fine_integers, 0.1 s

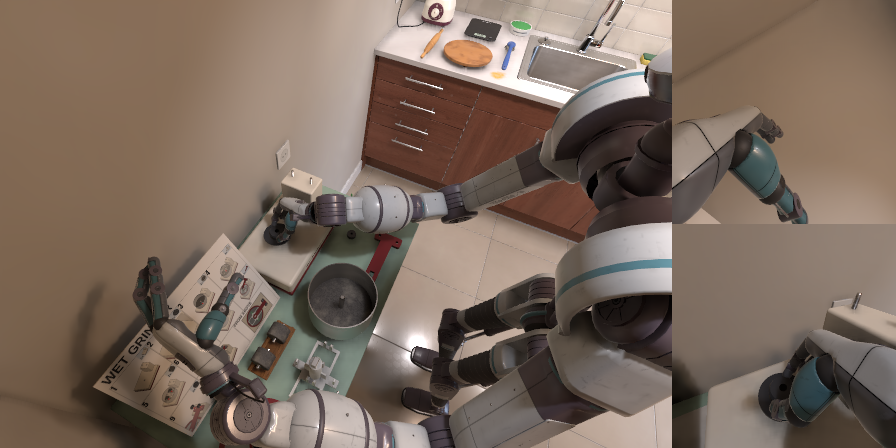R 734 -34 116, 37 34 -87, 68 -73 0, 25, tips 24 27 153, 22 91 155, 9 55 81. L 693 319 467, 33 -94 12, -84 -35 -41, 119, tips 21 14 152, 30 -130 154, 6 -130 154. Base. Camera 384 512 1030, 16 -56 -81, -94 -34 4
73395,-3361,11585,-26689,-10477,-7185,2547,2359,2709,15284,2182,9079,15474,868,5513,8069,69321,31907,46698,11932,-12965,18328,11900,2140,1351,15194,2994,-12957,15361,579,-13008,15449,0,0,0

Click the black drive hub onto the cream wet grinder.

73277,-3368,11084,-26730,-10491,-7143,1085,2159,3009,15284,2282,8479,15374,868,5413,8469,69417,31939,46679,11932,-12960,18327,11900,2136,1348,15195,2995,-12955,15362,579,-13005,15449,-4,15,1
